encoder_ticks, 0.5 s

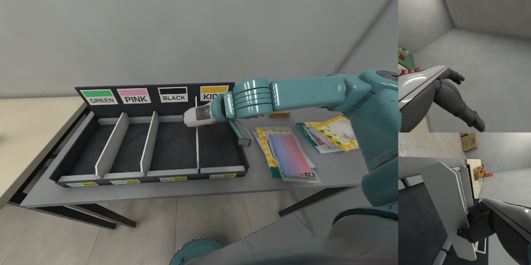R joints 97 56 -86 138 48 -59 7, 475 -129 146, 59 -15 -79, 28 96 2, 0, tips 14 38 124, 18 52 125, 5 53 125. L joints 155 64 -30 132 74 -115 138, 207 298 660, 83 -50 24, -45 -86 -24, 96, tips 15 12 123, 21 -106 124, 4 -106 125. Torso joints 247. Base. Head -20 48. Camera 167 -27 460, 63 -23 -74, -34 -94 0
3154,2685,1067,3623,2591,1376,2130,0,14,38,124,18,52,125,5,53,125,3812,2775,1709,3553,2895,734,3613,96,15,12,123,21,-106,124,4,-106,125,247,0,0,2048,1821,2594

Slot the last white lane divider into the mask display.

3089,2694,1031,3590,2512,1441,2108,0,17,55,116,19,38,119,4,49,122,3812,2775,1710,3554,2896,734,3614,96,15,12,123,21,-106,124,4,-106,125,248,0,0,2048,1822,2595
